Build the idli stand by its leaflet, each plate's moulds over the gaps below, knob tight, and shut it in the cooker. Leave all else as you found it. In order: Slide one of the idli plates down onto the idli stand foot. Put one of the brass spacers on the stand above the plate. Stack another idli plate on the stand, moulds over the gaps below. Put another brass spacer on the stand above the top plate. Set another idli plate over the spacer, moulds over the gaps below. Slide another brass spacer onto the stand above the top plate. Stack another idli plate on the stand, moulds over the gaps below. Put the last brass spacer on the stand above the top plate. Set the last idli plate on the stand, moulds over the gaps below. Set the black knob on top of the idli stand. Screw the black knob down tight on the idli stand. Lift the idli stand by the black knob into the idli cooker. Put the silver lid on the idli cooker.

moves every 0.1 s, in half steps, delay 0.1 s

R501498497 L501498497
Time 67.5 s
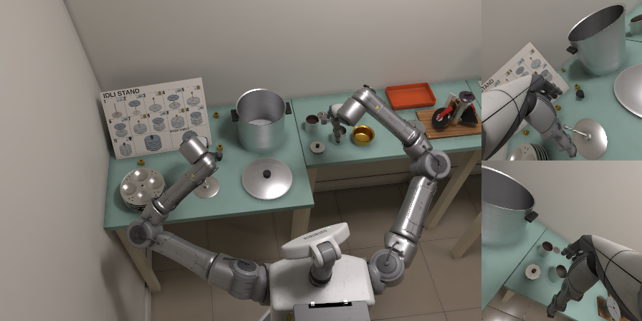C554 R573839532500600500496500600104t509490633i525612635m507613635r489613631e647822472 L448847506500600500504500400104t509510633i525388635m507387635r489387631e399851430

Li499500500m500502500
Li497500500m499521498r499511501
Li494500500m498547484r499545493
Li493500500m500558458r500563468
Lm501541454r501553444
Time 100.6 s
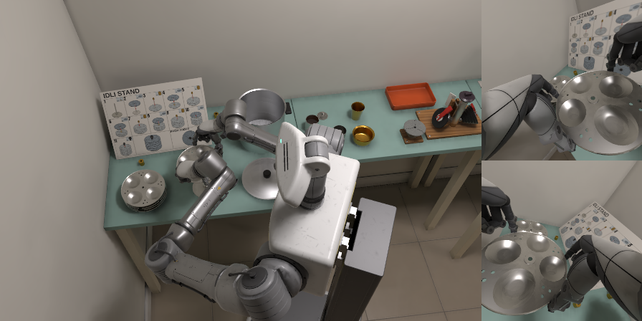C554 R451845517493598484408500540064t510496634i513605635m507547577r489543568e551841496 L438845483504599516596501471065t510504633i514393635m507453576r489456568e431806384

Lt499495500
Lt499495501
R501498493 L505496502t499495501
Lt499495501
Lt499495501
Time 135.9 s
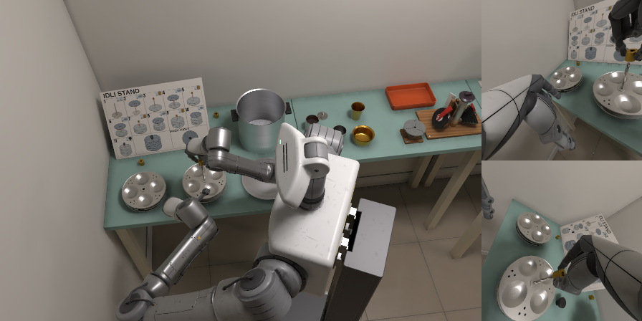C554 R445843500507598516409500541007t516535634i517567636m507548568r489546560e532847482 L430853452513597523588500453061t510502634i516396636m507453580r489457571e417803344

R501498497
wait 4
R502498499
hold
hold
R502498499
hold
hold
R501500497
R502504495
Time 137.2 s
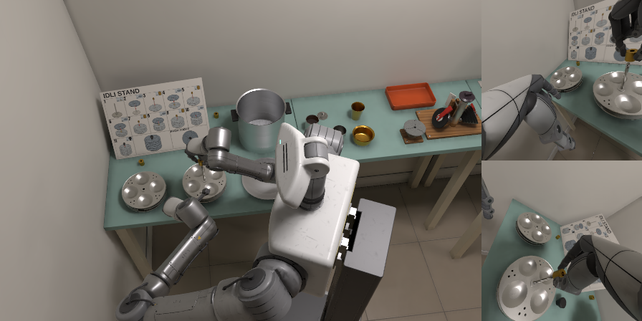C554 R445843500507598516409500541007t516535634i517567636m507548568r489546560e532847482 L430853452513597523588500453061t510502634i516396636m507453580r489457571e417803344

R502508495
R502508495
R502508495
R501508497
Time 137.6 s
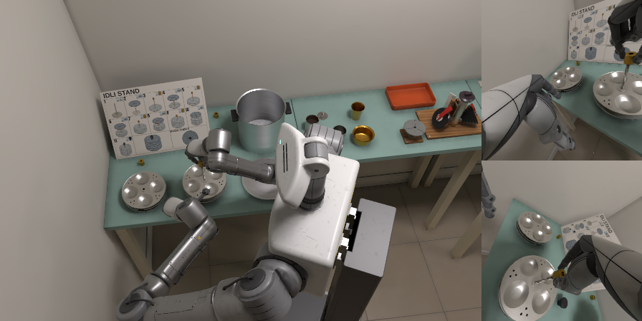C554 R445845499507598516409500541007t516535634i517567636m507548568r489546560e533847481 L430853452513597523588500453061t510502634i516396636m507453580r489457571e417803344

R501508497
hold
R503500496501500502500
hold
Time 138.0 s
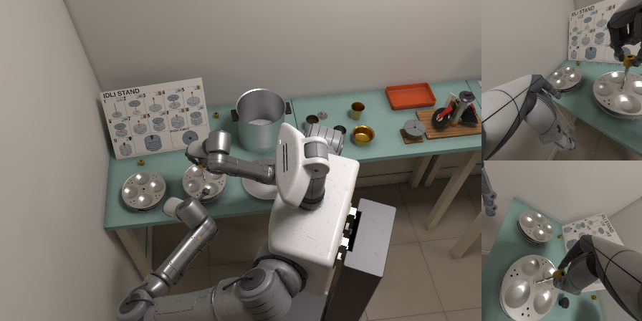C554 R445847499507598516409500541007t516535634i517567636m507548568r489546560e534848480 L430853452513597523588500453061t510502634i516396636m507453580r489457571e417803344

R502498499
R502498499
hold
R501504497t502506499i500492498m500500501r500500501
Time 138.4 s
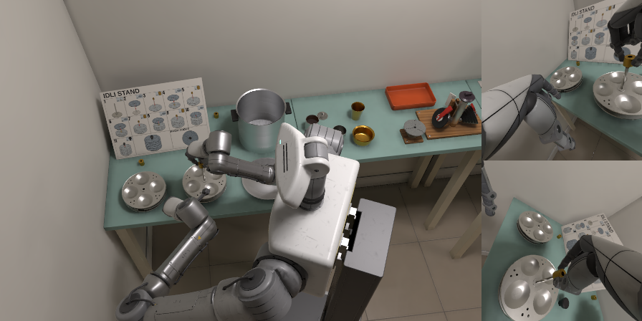C554 R445847500507598516409500541006t516535634i517567636m507548568r489546560e535848480 L430853452513597523588500453061t510502634i516396636m507453580r489457571e417803344

R501512497498500501500t502505499i500493498m500500502r500500502
R502520499493500504500t502505499i500494498m500500503r500499503
R503522501486500507500t502505499i501495498m500500503r500499503
R506520504474500511500t502504499m500500503
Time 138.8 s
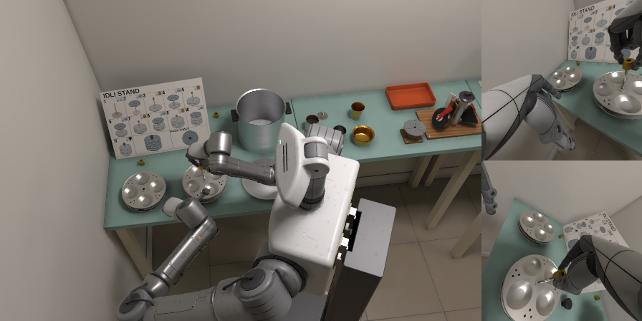C554 R444850499506599513409500541007t516534634i516567636m507548570r489546563e536848479 L430853452513597523588500453061t510502634i516396636m507453580r489457571e417803344

R507516505467500514500i501495499m500499503r500499502
R505512506464500518500t501504499r500499502
R504512505464500518500t501504499i500495499m500500502
R504514505464500518500r500500501
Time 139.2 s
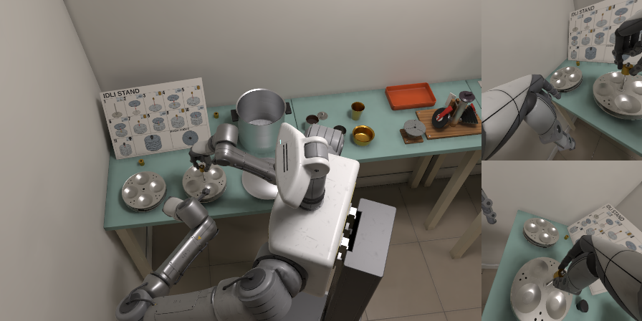C554 R445854500494599487409500540007t516534634i517567636m507547574r489544566e542850476 L430853452513597523588500453061t510502634i516396636m507453580r489457571e417803344

R504516505464502518500r500500501
R504518505463502516500
R504522505465500515500m499500501
R504534505473500513500
